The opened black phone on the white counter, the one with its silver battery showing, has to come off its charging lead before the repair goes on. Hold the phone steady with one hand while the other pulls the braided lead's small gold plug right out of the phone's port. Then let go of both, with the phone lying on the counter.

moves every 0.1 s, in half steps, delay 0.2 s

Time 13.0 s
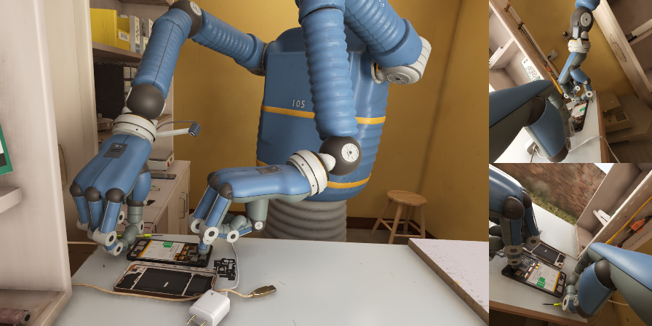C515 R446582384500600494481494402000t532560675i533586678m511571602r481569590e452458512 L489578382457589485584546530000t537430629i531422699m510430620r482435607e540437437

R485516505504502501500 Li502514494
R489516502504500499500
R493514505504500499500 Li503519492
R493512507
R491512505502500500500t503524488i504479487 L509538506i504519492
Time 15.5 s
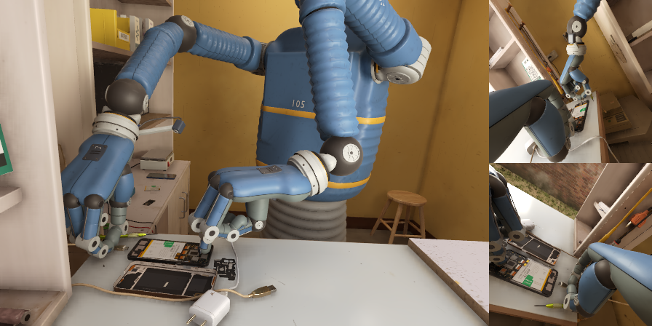C515 R439583383501600502480502402000t530563675i535583677m511572601r481569590e449468513 L489577383456589485583546530000t537430629i532425698m510430620r482435607e540436437

hold
Li503516493
hold
hold
R500502502t503522488i504481488m500499501r500500501
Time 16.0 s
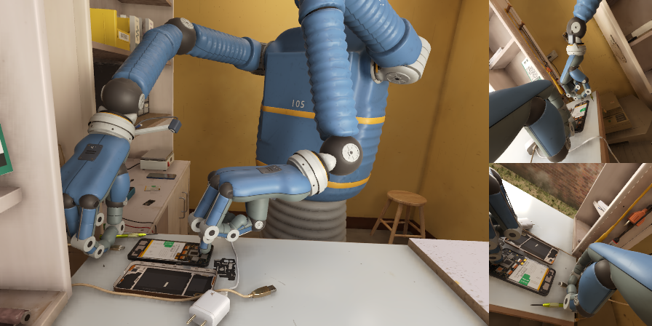C515 R438583383501600502480502402000t530563675i535583677m511572601r481569590e449469513 L489577383456589485584546530000t537430629i532424698m510430620r482435607e540436437

R502496502500500502500t501510494i501493495m500498508r500498507 L511538506
R502492500t500496499i499508500m500497513r500497512 L507532505
R504490501t499491501i498513502m500499516r500500511 L503526505
R504488501t500489501i498514502r500499509 L501518504
R504488503t500493501i499508501m500500504r500498505 L501508504i502514494
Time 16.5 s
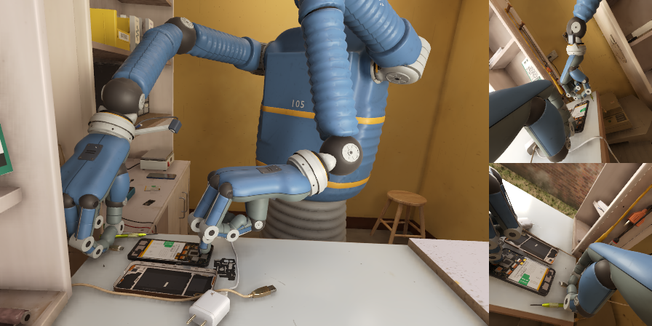C515 R438583383501600502480502402000t530562674i534587676m511569612r482566599e449468513 L489577382457589485584546530000t537429629i532425698m510430620r482435607e540436438

R502482502t500498500i500502500m500501502r500498503e498520502 L503494505i502512495
R501470504 L505476507
R501450506498500500500 L507450507i501508497
R502434511i500499500 L507424507i499499501
R505418517 L513410508i499496502
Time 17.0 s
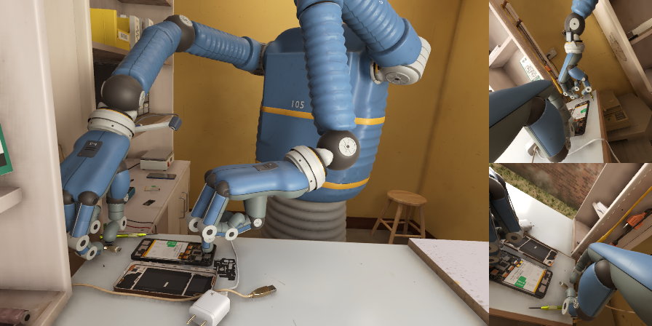C515 R438580382500600502480502402004t530553676i532597678m511570620r482565606e448465514 L489576382460590486585543531000t537431629i533432695m510430620r482435607e541431441

R505412519 L516410511i499495502e526434523
R504412521 L521414510i499496501
R502420523 L521420510i500498501
R504434521 L521434510i500501500
R502448521e490494510 L516448511i500499500
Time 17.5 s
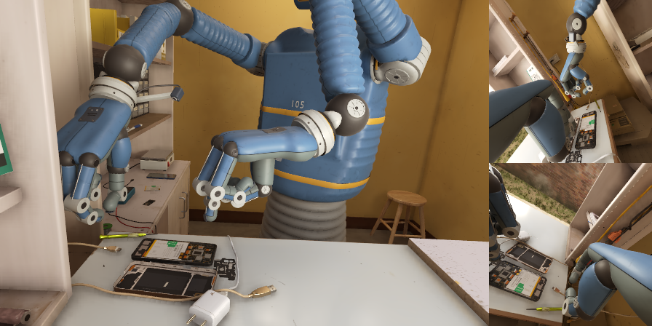C515 R438562385500600501480501402004t530553676i532596678m511570620r482565606e446450519 L492557384460590485585543531000t537430629i532424698m510430620r482435607e546415449

R501468514e491512503 L510470510
hold
Li500499501
R502498502 L500498502
Li500499500
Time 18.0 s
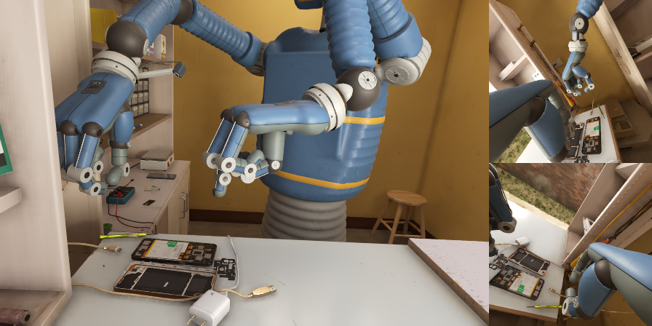C515 R438554388501600501480501402004t530553676i532596678m511570620r482565606e445446522 L495549385460591485585542530000t537431629i532424698m510430620r482435607e549409452

hold
Li500502500
R501494506 L501496504
R503492509 L501496504i500501500
R503492509 Li500499500
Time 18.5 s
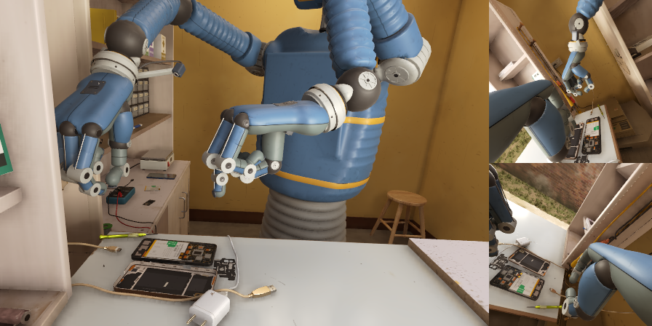C515 R439554388501600502480502402004t530553676i532596678m511570620r482565606e445446522 L495549385460591486585542530000t537429629i532424698m510430620r482435607e549409452

Li500501500
Li500501500
hold
hold
hold
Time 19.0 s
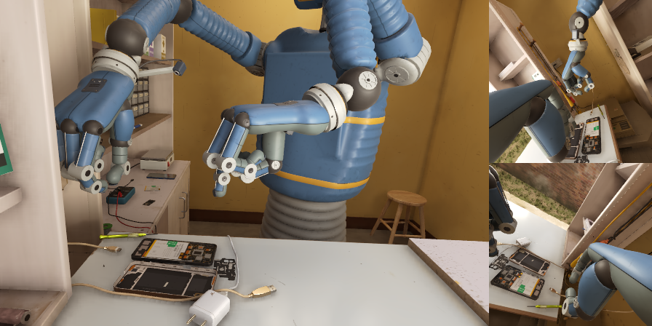C515 R439553388501600501480502402004t530553676i532596678m511570620r482565606e445445523 L495548385460591486585542530000t537430629i532423698m510430620r482435607e549409452

L501498504
hold
hold
hold
hold
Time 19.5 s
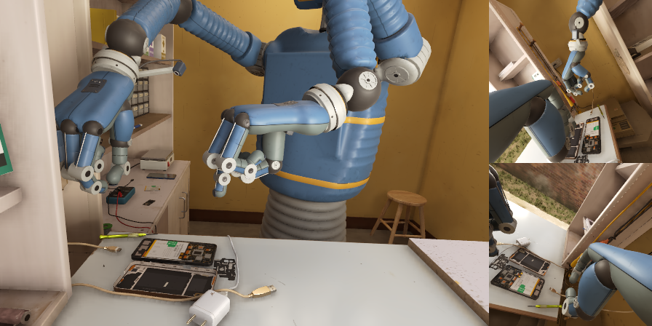C515 R439553388501600502480502402004t530553676i532596678m511570620r482565606e445445523 L495549385460591486585542530000t537430629i532423698m510430620r482435607e549409452

hold
hold
hold
hold
hold
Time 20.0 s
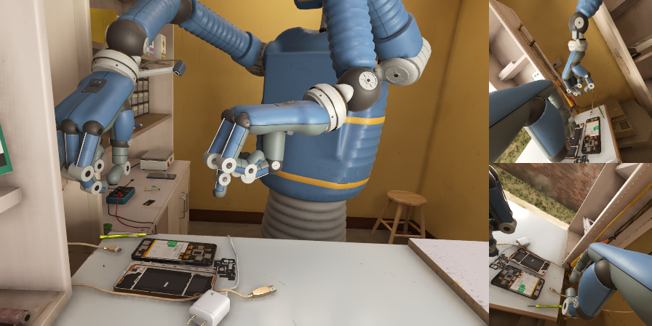C515 R439553388501600502480502402004t530553676i532596678m511570620r482565606e445445523 L495549385460591486585542530000t537430629i532423698m510430620r482435607e549409452

done
